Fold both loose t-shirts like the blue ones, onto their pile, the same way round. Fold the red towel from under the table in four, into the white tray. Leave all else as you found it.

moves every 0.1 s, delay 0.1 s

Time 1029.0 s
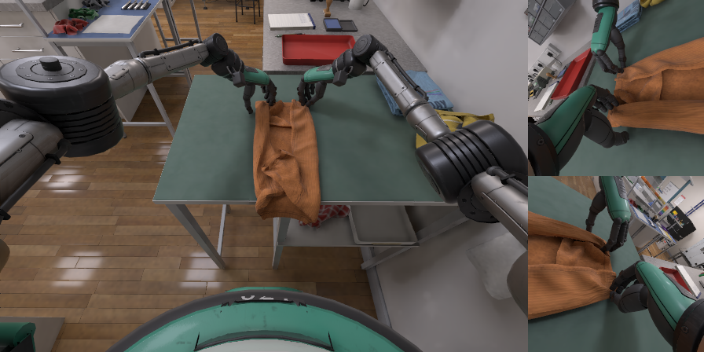C556 R538605395492600506420491559000t516544622i521558625m505560624r488554622l472556609e576559298 L500606393507600504414508450056t515489625i521418625m504418625r488417621l472415610e445541306 E500552

hold
hold
L500503500t500497500i500501500m500501500r500505500l500504500
Lt500492500i500504500m500502500r500506500l500507500
Lt501487499i500506500m500503500
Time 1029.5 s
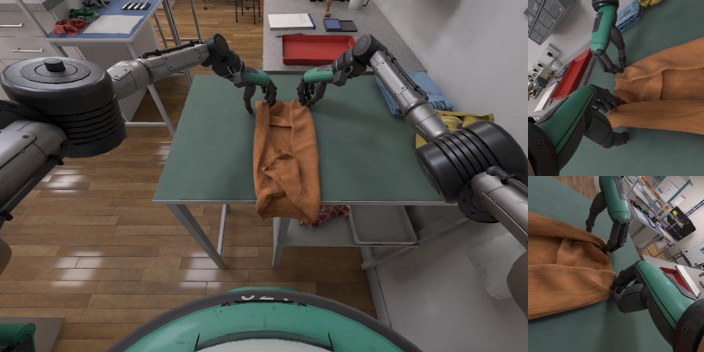C556 R538605395492600506420491559000t516544622i521558625m505560624r488554622l472556609e576559298 L500606393507600504414508450056t515489625i521418625m504418625r488420621l472417610e446541306 E500552

Lt501485498i500506499m500504499r500503500
Lt501480497i500509499m500506499r500503500l500502500
Lt499504500i499500500m500503500r500499500l500499500
Lm500502501
